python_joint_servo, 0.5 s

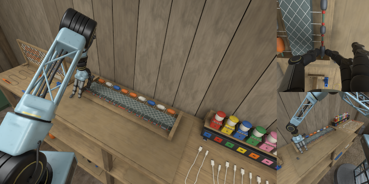R joints 17 56 31 88 -38 46 -120, 816 41 103, 2 -2 -100, -87 50 -3, 13, tips 0 -20 175, 30 99 175, 0 16 177, -30 102 174. Torso joints 603. Base. Camera -111 -324 878, 76 -4 -65, 1 -100 7
arm.servo_j([0.296, 0.979, 0.549, 1.531, -0.671, 0.802, -2.097])
arm.gripper.move(0.013)
arm.move_thumb(0.000, -0.020, 0.175)
arm.move_index(0.030, 0.099, 0.175)
arm.move_middle(0.000, 0.016, 0.177)
arm.move_ring(-0.030, 0.102, 0.174)
torso.move(0.603)
base.move(0.000, 0.000, 0.000)

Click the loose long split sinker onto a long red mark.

arm.servo_j([0.291, 0.985, 0.541, 1.531, -0.679, 0.788, -2.091])
arm.gripper.move(0.000)
arm.move_thumb(0.000, -0.003, 0.168)
arm.move_index(0.030, 0.102, 0.173)
arm.move_middle(0.000, -0.009, 0.165)
arm.move_ring(-0.030, 0.110, 0.169)
